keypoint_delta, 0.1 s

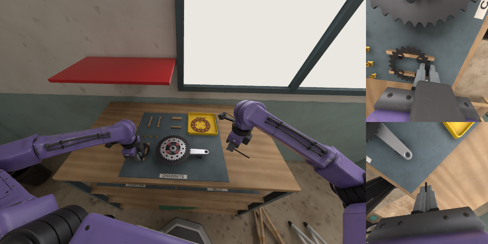R 218 475 301, 0 100 0, 64 0 77, 4. L -231 572 306, 0 100 0, -6 0 -100, 13. Base. Head 13 46. Camera 598, 0 72 70, 100 0 0

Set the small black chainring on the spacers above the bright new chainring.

R500500500503500503497500496 L500497500501501512499501487 B500500500 E500500
